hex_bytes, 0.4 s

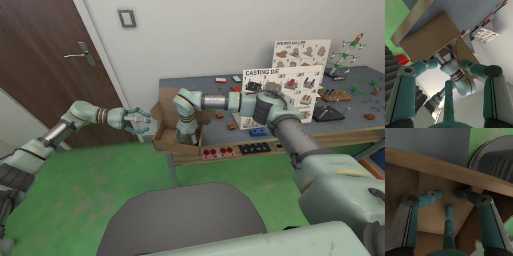R -19 544 409, 2 100 -1, -41 0 -91, 31, tips 0 -24 146, 20 13 147, -19 12 146. L -203 435 429, 92 35 15, -10 -16 98, 52, tips 0 34 146, 29 -17 147, -30 -17 147. Base. Head -8 48. Camera 561, 0 74 67, 100 0 0

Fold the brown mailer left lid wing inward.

80A8455C682A7E98696E580074D7E985A8407F574786E7D97F27A7800791A8561EE5B8007217C170589379D90088F7A9800800800800800
